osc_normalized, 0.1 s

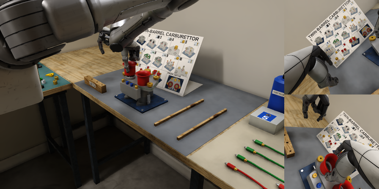R 584 104 157, 0 0 -100, 87 50 0, 30, tips 13 18 134, 17 80 135, 7 48 68, -11 46 60. L 616 326 183, 0 -1 -100, -99 10 0, 27, tips 14 -20 134, 16 -81 135, 7 -47 80, -11 -44 71. Base. Camera -51 -726 537, 58 68 -45, 76 -65 -2

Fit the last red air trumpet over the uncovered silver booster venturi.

[0.002, -0.003, -0.001, 0.000, -0.006, 0.000, 0.72, 0.000, 0.000, 0.006, 0.000, 0.000, 0.000, 0.000, 0.000, 0.000, 0.000, 0.000, 0.000, 0.000, 0.000, 0.000, 0.000, 0.000, 0.000, 0.47, 0.000, 0.000, 0.000, 0.000, 0.000, 0.000, 0.000, 0.000, 0.000, 0.000, 0.000, 0.000, 0.000, 0.000, 0.000]
